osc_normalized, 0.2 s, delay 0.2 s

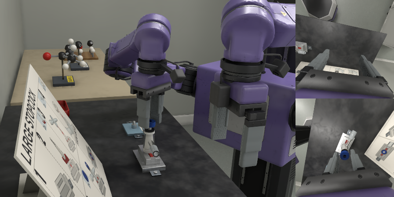R 474 -36 116, 0 0 -100, 100 10 0, 37. L 541 235 172, 0 0 -100, 48 88 0, 94. Base. Camera 1044 522 444, -67 -67 -32, -71 70 3

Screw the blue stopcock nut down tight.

[0.004, 0.000, -0.001, 0.000, 0.000, 0.000, 0.53, 0.000, 0.000, 0.000, 0.000, 0.000, 0.000, -1.00, 0.000, 0.000, 0.000]
